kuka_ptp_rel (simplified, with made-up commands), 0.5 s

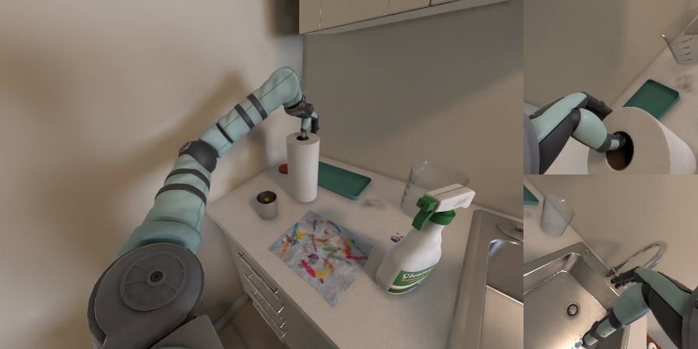R joints 142 91 -113 115 -108 78 -151, 488 -275 1163, 0 0 -100, 100 0 0, 81, tips 13 -10 103, 18 89 104, 3 90 105. L joints 75 75 -34 82 105 -100 52, 597 388 1136, 0 0 -100, -100 0 0, 24, tips 13 -20 104, 18 -57 105, 3 -58 105. Torso joints 229. Base. Head 48 28. Camera 131 69 1373, 51 66 -55, 74 -67 -11

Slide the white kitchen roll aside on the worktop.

R: PTP_REL {A1 0.05, A2 0.05, A3 0.01, A4 0.08, A5 -0.03, A6 0.06, A7 0.02}
L: PTP_REL {A1 1.75, A2 -4.28, A3 -2.30, A4 0.17, A5 -3.32, A6 0.25, A7 3.59}
L: GRIP(9.4)
